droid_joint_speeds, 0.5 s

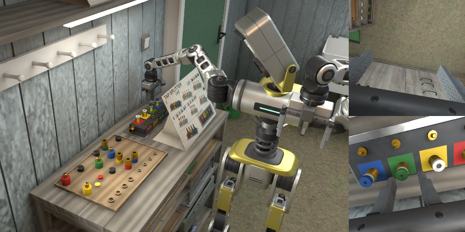R joints 80 143 -121 59 118 -64 -3, -206 -677 934, 0 0 -100, 100 1 0, 38. L joints 152 27 -121 88 -38 97 -131, 381 136 1311, 0 0 -100, 0 100 0, 110. Torso joints 477. Base. Camera 1304 152 1857, -79 -35 -51, -44 90 6

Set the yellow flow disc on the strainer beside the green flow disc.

[-0.30, -0.13, 0.16, 0.65, -0.10, 0.24, 0.33, 0.66, 0.00, 0.00, 0.00, 0.00, 0.00, 0.00, 0.00, 0.00, 0.000, 0.000, 0.000, 0.000]
